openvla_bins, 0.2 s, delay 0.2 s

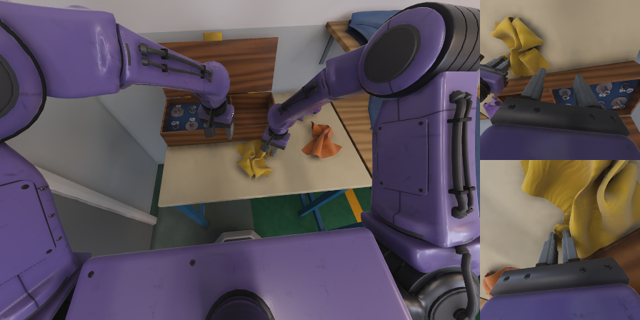R 137 -36 706, 0 50 86, -90 -37 22, 14. L -66 -95 565, 2 41 91, -96 -23 13, 56. Base. Head -6 60. Camera 608, 0 -50 -87

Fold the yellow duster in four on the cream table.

128 128 128 128 128 128 23 128 128 128 128 128 128 151 128 128 128 128 128
